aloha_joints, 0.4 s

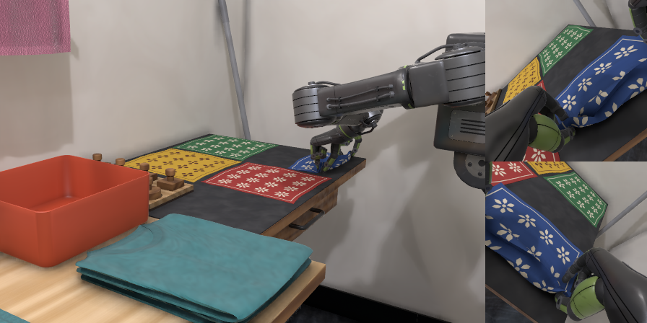R joints 74 70 -95 110 53 -45 45, 475 -300 775, -4 1 -100, 98 19 -4, 8, tips 16 31 122, 16 64 124, 7 44 70, -9 40 62, -21 40 56. L joints 74 2 -101 95 -152 86 -81, 463 -96 775, 13 1 -99, -99 4 -13, 0, tips 15 -39 123, 17 -54 124, 6 -45 63, -10 -43 56, -22 -42 51. Torso joints 343. Base. Camera -176 1244 1201, 55 -79 -27, -82 -57 2
[1.292, 0.039, -1.757, 1.663, -2.647, 1.507, -1.418, 0.00, 0.015, -0.039, 0.123, 0.017, -0.054, 0.124, 0.006, -0.045, 0.063, -0.010, -0.043, 0.056, -0.022, -0.042, 0.051, 1.295, 1.214, -1.663, 1.922, 0.931, -0.787, 0.782, 0.08, 0.016, 0.031, 0.122, 0.016, 0.064, 0.124, 0.007, 0.044, 0.070, -0.009, 0.040, 0.062, -0.021, 0.040, 0.056, 0.343, 0.000, 0.000, 0.000]

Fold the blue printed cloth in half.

[1.291, 0.039, -1.759, 1.661, -2.648, 1.506, -1.417, 0.00, 0.017, -0.052, 0.118, 0.019, -0.043, 0.119, 0.006, -0.045, 0.063, -0.011, -0.042, 0.056, -0.022, -0.042, 0.051, 1.282, 1.245, -1.663, 1.964, 0.910, -0.790, 0.798, 0.12, 0.015, 0.029, 0.123, 0.015, 0.065, 0.124, 0.007, 0.044, 0.068, -0.010, 0.041, 0.060, -0.021, 0.040, 0.055, 0.343, 0.000, 0.000, 0.000]
